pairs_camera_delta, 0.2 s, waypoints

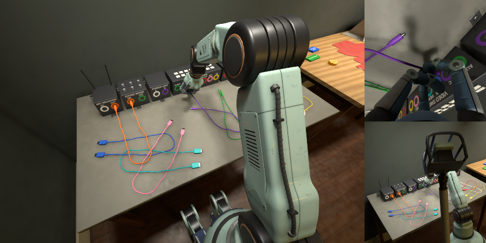R 42 -150 792, -12 42 90, -45 -83 33, 13, tips 0 28 101, 8 -1 130, -8 -1 129. Base. Camera 589, 0 -61 -79

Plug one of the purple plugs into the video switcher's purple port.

position x=-4 y=-3 z=+13 rotation rx=+0.5 ry=+0.0 rz=+0.0 grip=-1 thumb thumb_x=+0 thumb_y=+1 thumb_z=+0 index index_x=-15 index_y=-1 index_z=-10 middle middle_x=+15 middle_y=-1 middle_z=-10 | base forward=+0 left=+0 turn_left=+0.0
